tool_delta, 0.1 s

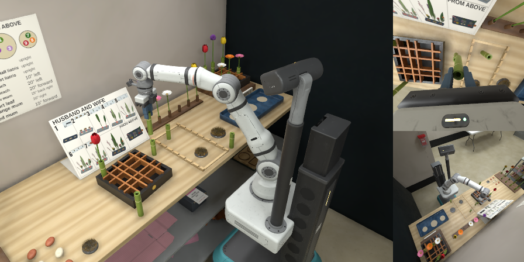R -244 805 1254, 0 100 1, 43 0 90, 23. Base. Camera 1034, -1 58 81, 100 2 0

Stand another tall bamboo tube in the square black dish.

R524440505502500483478 B500500500
